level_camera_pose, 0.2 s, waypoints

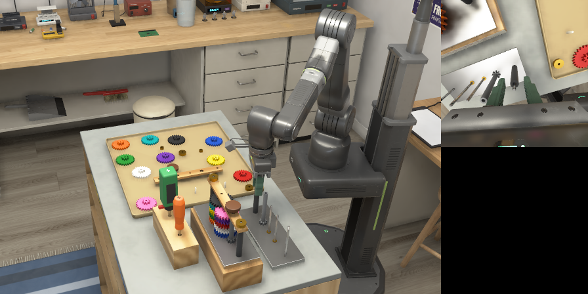R 140 975 1289, 0 100 0, -10 0 100, 34. Base. Camera 1084, 2 55 84, 100 -3 0
R535744572500600500490500600034 B500500500

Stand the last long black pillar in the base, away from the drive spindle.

R526731574501600500490500600034
